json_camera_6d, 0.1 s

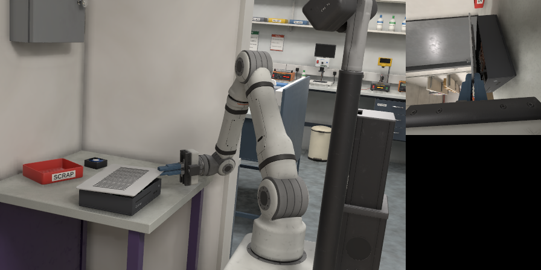R -130 115 1626, -88 9 -46, -3 97 25, 3. Camera 544, 8 -97 -21
{"arm": {"position": [-0.130, 0.115, 1.626], "rotation": [-0.468, -0.229, 0.854, -0.025, 0.969, 0.246], "gripper": 0.003}}

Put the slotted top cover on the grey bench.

{"arm": {"position": [-0.130, 0.110, 1.625], "rotation": [-0.468, -0.227, 0.854, -0.040, 0.971, 0.236], "gripper": 0.000}}
